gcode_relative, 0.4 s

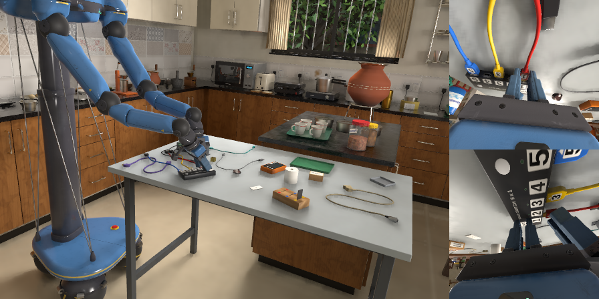R 704 -110 40, 40 42 -82, -75 67 -2, 12. L 660 -57 26, 29 -28 -91, 69 73 0, 19. Base. Camera 1100 -1440 556, -22 93 -30, 96 25 6

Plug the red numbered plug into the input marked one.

T1 G91 G1 X0.0 Y0.0 Z0.0 A0.0 B0.0 C0.0 S12.3
T2 G91 G1 X-4.8 Y4.7 Z-2.0 A0.0 B0.0 C0.0 S0.0
M100 (base) 0.2 -0.1 0.0
